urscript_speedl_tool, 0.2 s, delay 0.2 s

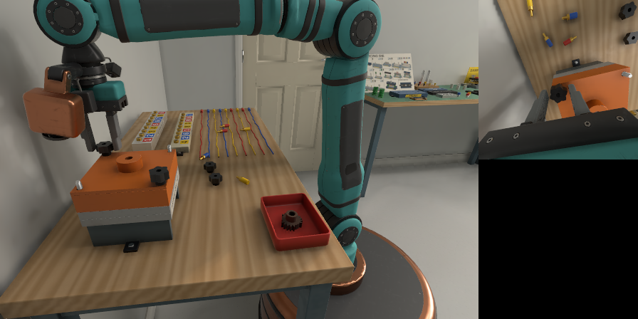R -275 205 482, 0 100 0, 100 0 9, 40. Camera 349, 0 45 89, 100 1 0

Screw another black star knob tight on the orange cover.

speedl(in_tool([-0.001, -0.002, 0.003, 0.00, 0.00, -0.08]), a=5)
rq_move(163)
